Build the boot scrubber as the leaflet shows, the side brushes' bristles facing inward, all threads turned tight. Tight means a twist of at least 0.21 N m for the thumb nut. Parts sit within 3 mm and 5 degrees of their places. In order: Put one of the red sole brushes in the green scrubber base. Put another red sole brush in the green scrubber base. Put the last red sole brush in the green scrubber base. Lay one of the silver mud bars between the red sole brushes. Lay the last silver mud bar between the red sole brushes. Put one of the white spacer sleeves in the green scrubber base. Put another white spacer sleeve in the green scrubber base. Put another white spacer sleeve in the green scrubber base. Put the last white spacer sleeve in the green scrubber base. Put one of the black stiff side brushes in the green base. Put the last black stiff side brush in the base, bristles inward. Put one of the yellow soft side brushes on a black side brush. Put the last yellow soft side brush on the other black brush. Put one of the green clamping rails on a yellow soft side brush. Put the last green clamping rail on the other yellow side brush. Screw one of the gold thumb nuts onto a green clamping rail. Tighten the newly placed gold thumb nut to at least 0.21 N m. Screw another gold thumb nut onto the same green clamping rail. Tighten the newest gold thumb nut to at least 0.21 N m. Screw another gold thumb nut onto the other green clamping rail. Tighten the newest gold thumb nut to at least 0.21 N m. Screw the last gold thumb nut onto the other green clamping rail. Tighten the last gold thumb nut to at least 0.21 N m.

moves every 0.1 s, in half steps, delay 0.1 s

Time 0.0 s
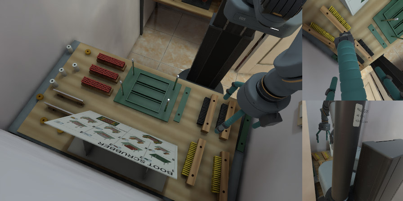C566 R571642298500600499407501537128e592542347

hold
B500497500
B500490500
B500479500
B500469500
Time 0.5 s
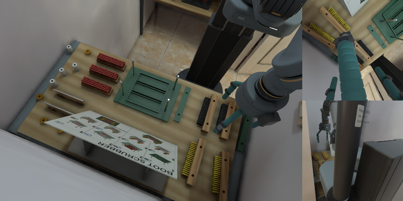C566 R566642300500600499407500537128e588542348

B500460500
B500452501
B500445501
B500440501
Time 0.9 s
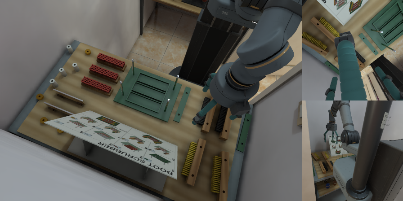C566 R545642308500600499407500537128e569542356

B500437500
B500435500
B500434500
B500435501
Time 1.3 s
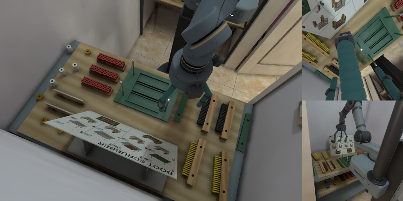C566 R521642317500600499407501537128e542542366

B500438501
B500442501
B500447500
B500455500
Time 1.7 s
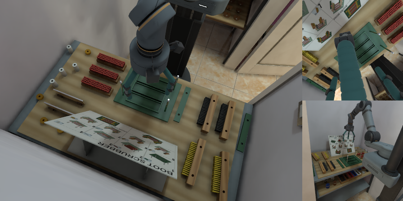C566 R497642327500600499407501537128e518542376

B499463500
B499472500
B501482500
B501492500
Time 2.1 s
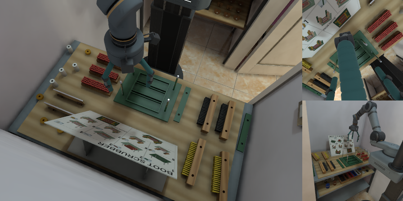C566 R484642332501600499407501537128e505542381

hold
hold
hold
hold
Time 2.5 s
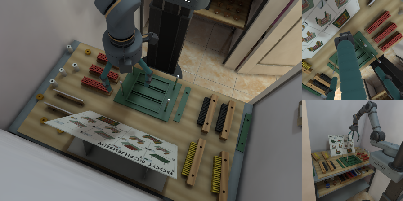C566 R485642332500600499407500537128e505542381

hold
hold
hold
hold
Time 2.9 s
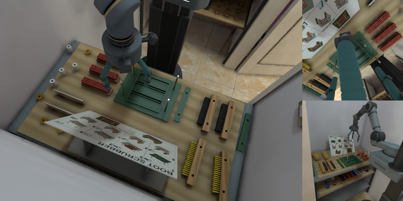C566 R485642332500600499407501537128e505542381

hold
Re501504503
R500498500e501510506
Re503514507
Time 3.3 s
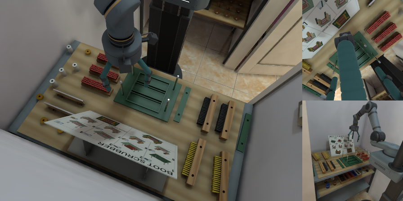C566 R485642332500600499407501537128e505543381

Re502518508
Re502522508
Re502526508
Re502530508
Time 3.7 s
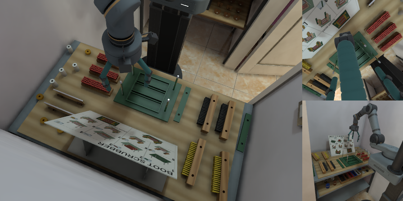C566 R485642332500600499407501537128e506548383

Re501534510
Re502536508
Re500536507
R498500499e498536506
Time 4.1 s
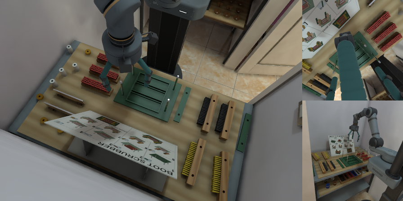C566 R485641332500600499407501537128e506556386

Re500536504
Re500536504
Re498538503
Re498538503
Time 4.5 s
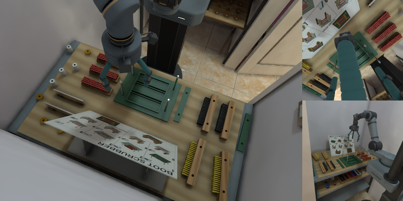C566 R485641332500600499407501536128e506564387

Re497534501
Re497530501
R500502500e497524498
Re498518499
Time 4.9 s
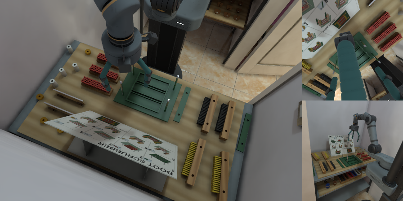C566 R485641332500600499407501536128e506570387

hold
hold
hold
hold
R497506505500496500460
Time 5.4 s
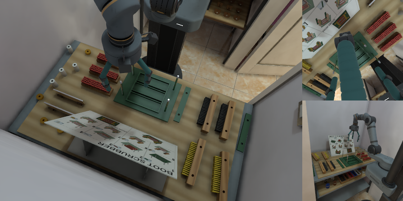C566 R485641332500600499407501536128e506571387

R494512513500490500460
R489520524500482500460
R486528534500474500460
R480534542500468500460
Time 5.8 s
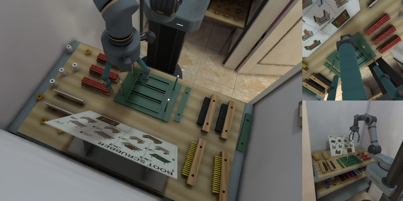C566 R483645335500600499404500526111e505569391

R478536545500466500463
R478536545500464500500
R481536545502464501500
R481538545502464501500
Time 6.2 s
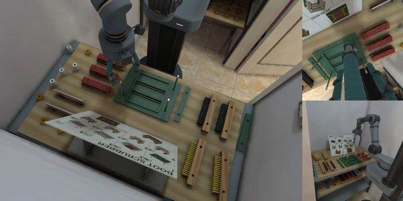C566 R478654346500600499400500496070e504567398

R481538545501464498500
R480536546501464498500
R478536545502466501500
R481536545502466501500
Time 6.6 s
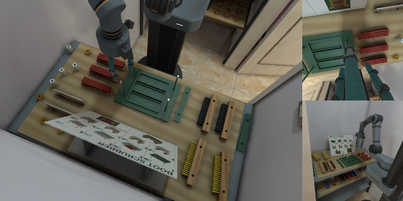C566 R474661355500600499404500472070e501565403

R481536545500464500500
R478536545500464500500
R479538548501464498500
R481538545501464498500
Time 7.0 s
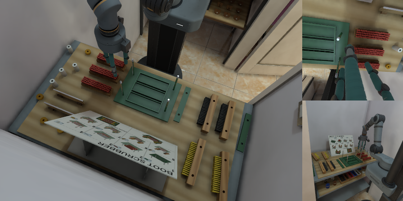C566 R469670365500600499415500447070e497565407

R479536544500464500500
R481536545502466501500
R480536546502466501500
R481536545500464500500
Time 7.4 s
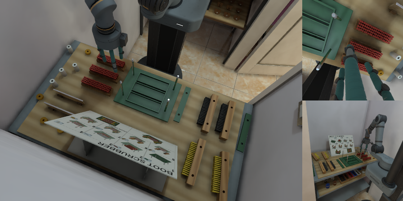C566 R464679376500600500435500424070e492565409

R481536545500464500500
R480534542500468500500
R483530537500472500500
R488522526500478500500
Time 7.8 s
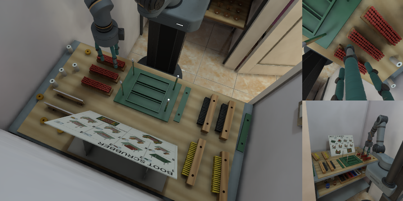C566 R460686385500600500454500411070e484566410

R492512516500486500500
R497506508
hold
hold
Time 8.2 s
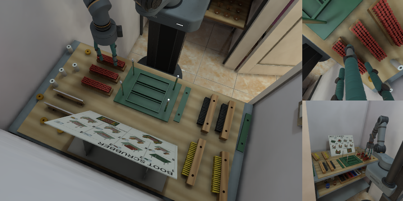C566 R459689388500600500462500407070e482566411

hold
R494508498
R492518497
R491528496
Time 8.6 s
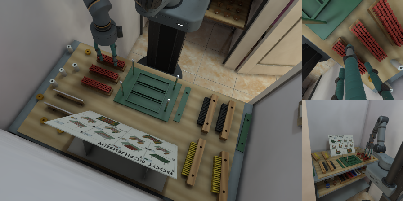C566 R458690388500600500462500407070e481567409

R493536496
R497530498
R500520500
R502508504
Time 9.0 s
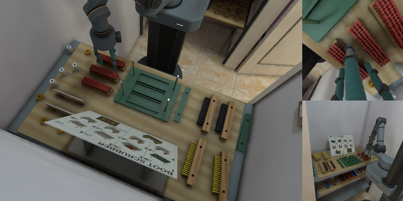C566 R457697387500600500462500407070e475570405

R501500506
R501498503
hold
hold
